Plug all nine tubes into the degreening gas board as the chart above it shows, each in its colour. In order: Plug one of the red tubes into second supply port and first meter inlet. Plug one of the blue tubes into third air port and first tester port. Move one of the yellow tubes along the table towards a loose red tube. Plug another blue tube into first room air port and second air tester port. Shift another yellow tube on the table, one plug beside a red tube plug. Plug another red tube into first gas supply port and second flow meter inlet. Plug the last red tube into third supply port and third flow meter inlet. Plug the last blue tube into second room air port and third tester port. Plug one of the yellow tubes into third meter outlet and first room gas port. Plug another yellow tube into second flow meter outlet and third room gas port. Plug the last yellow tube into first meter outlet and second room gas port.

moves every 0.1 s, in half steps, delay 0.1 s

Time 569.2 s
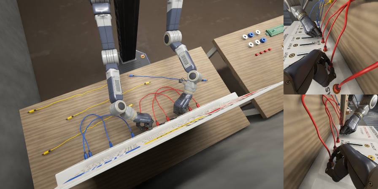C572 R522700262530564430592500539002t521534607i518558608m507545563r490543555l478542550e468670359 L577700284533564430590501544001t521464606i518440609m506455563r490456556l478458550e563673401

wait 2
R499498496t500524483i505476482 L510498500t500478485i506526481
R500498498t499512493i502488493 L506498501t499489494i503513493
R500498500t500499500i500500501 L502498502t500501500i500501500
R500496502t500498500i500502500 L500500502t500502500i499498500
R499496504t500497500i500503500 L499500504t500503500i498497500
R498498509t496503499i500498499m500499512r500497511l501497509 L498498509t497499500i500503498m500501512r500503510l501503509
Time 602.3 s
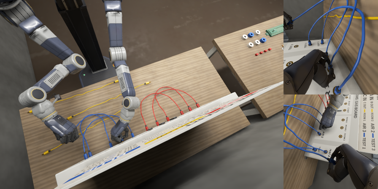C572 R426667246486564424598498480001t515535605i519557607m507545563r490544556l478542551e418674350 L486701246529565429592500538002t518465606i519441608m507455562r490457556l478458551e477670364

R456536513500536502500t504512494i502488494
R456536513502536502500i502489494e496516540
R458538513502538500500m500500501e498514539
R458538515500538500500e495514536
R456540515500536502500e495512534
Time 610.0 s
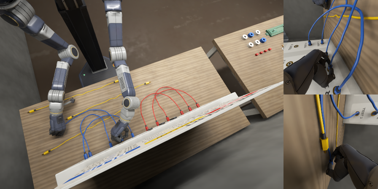C572 R385718260436564457560506420003t517533607i518560609m506543574r490540566l479539560e398691378 L486701246529565430592500538002t517465606i519441608m507455562r490457556l478458551e477670364

Rt502518489i504481488m500500497l501501497
R498500502t503521487i505479485m500500497r500500497l501501497 Lt501475483i506528476
R500476502502496500500t503523485i505477483m500500497r500500497
R504444501502490500500t504525483i506474481m500500497l500500498
R516416501500482500500t503522486i505477484m500500497r500500497l500500498
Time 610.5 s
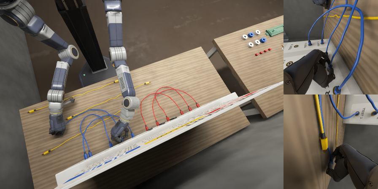C572 R385716260437564457561507421001t518535606i518560608m506543569r490541562l479540555e398691378 L486701246529565430592500538002t518465606i519441608m507455562r490457556l478458551e477670364

R531404500500474498500t502518489i504480487m500500497l500500498
R537400500500470498500t502514492i503484490m500500497r500501497l500501498e530484467
R537398500500468498500m500500497r500501497l500501498e540478459
R537398500500468498500m500500497l500501498e545472450
R536400498500468498500m500501498r499501498e547466441
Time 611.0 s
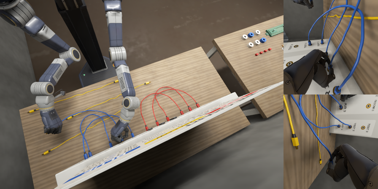C572 R393690260450565443578506438001t518535606i518559609m506543565r490541558l479541552e404688370 L486701246529565430592500538002t518465606i519441608m507455562r490457556l478458551e477670364

R538400498500468498500t502517489i504481487l500501499e547458433
R538402498500468498500t503520488i505479485m500502499r499502499e542452430
R542410497500468498500t503522485i505477482e537448431
R546422494500464498500t504524483i506475480e530448437
R549440492500462498500t504526482i506474479
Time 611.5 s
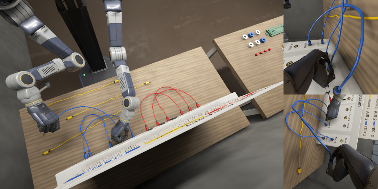C572 R405663258471565430594504465002t518535606i518559609m506545562r490543556l478542551e416677352 L486701246529565430592500538002t518465606i519441608m507455562r490457556l478458551e477670364

R551460489500464498500
R552480487500464498500t504525482
R554494485499462496500t504524483i506475480
R556502482499462496500t503520487i505478484
R555504480500464498500t502519488i504479485e503476475
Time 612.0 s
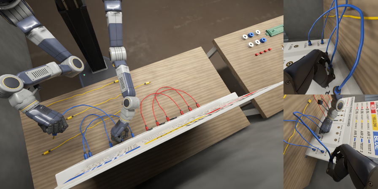C572 R421654255499565424600502500002t518535606i519560609m506545562r490543556l478542551e418667341 L486701246529565430592500538002t518465606i519441608m507455562r490457556l478458551e477670364

R557512472500464498500t502515491i504483488m500500499r500501499l500500499e500474471
R559520459499464496500t501511494i503486491e493472467
R554530444500472498500t502513493i503485490
R543538434500480498500t502516491i504482488m500500501
R529534443500486498500t503518489i504480486r500500501l501500501
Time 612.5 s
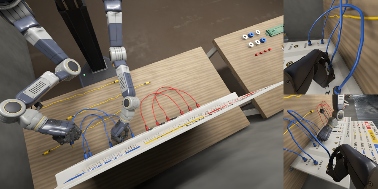C572 R437658244525565428595500533002t517535606i519559609m506545561r490544555l478542550e417660332 L486701246529565430592500538002t518465606i519441608m507455562r490457556l478458551e477670364

R518524459t503521487i505478484
R508512480498498500500t504523485i506476481
R503504495
Rt503520487i505478484
Rt502516490i504482487m500500499r500500499l500500499
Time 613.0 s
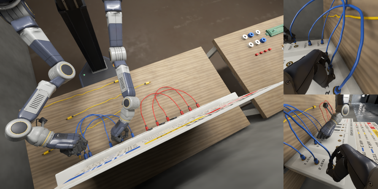C572 R442664234530564430592500539002t518535606i518559608m506546562r490544556l478542551e413656327 L486701246529565430592500538002t518465606i519441608m507455562r490457556l478458551e477670364

Rt501512494i503486491
hold
Rt501511494
hold
R500498500
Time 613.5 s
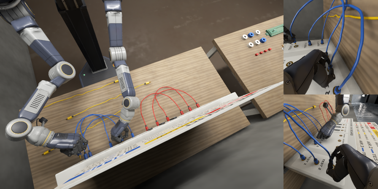C572 R442664234530564429592500539003t517535606i519559609m506546562r490544555l478542550e413656327 L486701246529565430592500538002t518465606i519441608m507455562r490457556l478458551e477670364

R505496493
R509494484
R507496484
R504498491
R503498495
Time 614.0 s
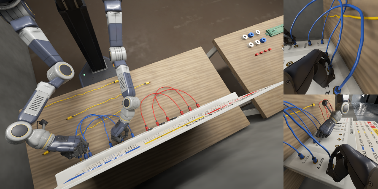C572 R444663232530564430592500539003t517534606i519559608m506546561r490544555l478542550e412654325 L486701246529565430592500538002t518465606i519441608m507455562r490457556l478458551e477670364

R503500495
hold
R500498498
R500498498t502512495m500500501l500500501
R499498496t502515493i503484489r500500501
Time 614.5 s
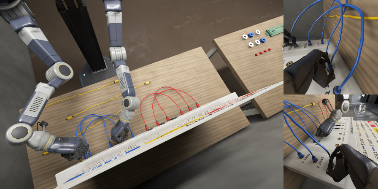C572 R444663230530564430592500539003t517534606i519559608m506546561r490544555l478542550e412653324 L486701246529565430592500538002t518465606i519441608m507455562r490457556l478458551e477670364

R501498496t503517491i504482487
R501498494t503520489i504480485
R501498494t503523487i505478483
R500498492t503525484i506476481
R502500489t503526483i506475479
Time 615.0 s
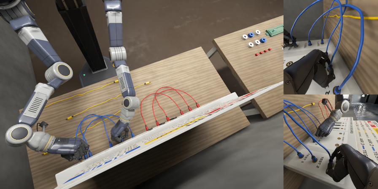C572 R444663230530564430592500539003t518534606i518559608m506546562r490544556l478542551e412653323 L486701246529565430592500538002t517465606i519441608m507455562r490457556l478458551e477670364

hold
R501498494
hold
R500498492 Lt502475484i506528475
hold
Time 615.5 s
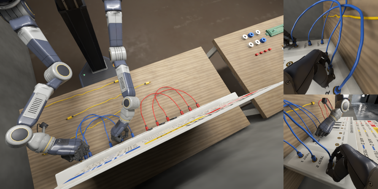C572 R445663229530564430592500540003t518534606i519559608m506546562r490544556l478542551e411652323 L486701246529565430592500538002t517465606i519441608m507455562r490457556l478458551e477670364

hold
R501500496t502520488i504480485 L504496497t501481489i505523483
R500500498t500507497i501492496 L504496499t500493497i501509495
R500500500t500499500i500501500 L502496502t500501500i500499500
Rt500498500i500502500 L503496504t500502500i500498500
R498498502t500496501i500504500 Lt500504501i500496500
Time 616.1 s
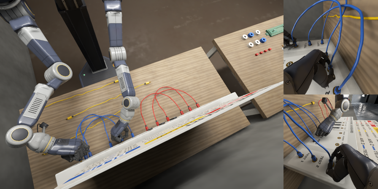C572 R445663229530564430592500539003t518534606i518559608m506546562r490544556l478542551e412652323 L486701246530564429592500538003t517466606i518441608m507455562r490457556l478458551e477670364

R498498509t500501500i500498499m500498512r500497510l501497509 L499498506t500499500i500502499m500502512r500503510l501503509
R492500522t500505498i500495498m500498510r500497508l501497508 L490502522t501495498i501506497m500502511r500503509l501503508
R488502531t500508497i501492497m500499505r500498504l501499504e512516516 L483504534t501491496i501509496m500501506r500502505l501501504
R492502522m500500497r500500497l501501498 L489502525t501491496i502509496m500500497r500500497l501499498
Rt500503499i501497499m500500497r500500497 L497500507t501494498i501506498m500500497r500500497
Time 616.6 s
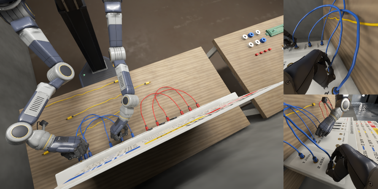C572 R443664232530564429592500539002t518534606i518559607m506543571r490541564l478539558e413655326 L485701250530564429592500539002t518466606i519441608m507457572r490459564l479461558e476674368

R502500500m500500497r500500497l501501498 Lt500498499i500502499m500500497r500500497l500500498
R502500498i500499500m500500497r500501498l500500498 L504498497t500499500i500501500m500500497r500500497l500500498
R503496495t500501500r500501498l500500498 L505496495t500498499i500502499l500500498
R504496491t500502500i500498500m500501498l500500498 L508492490t500497499i500503499m500500497l500499498
R505498487t500503499i500497499r500501498 L511492485t500496498i501505498r500499498l500499498
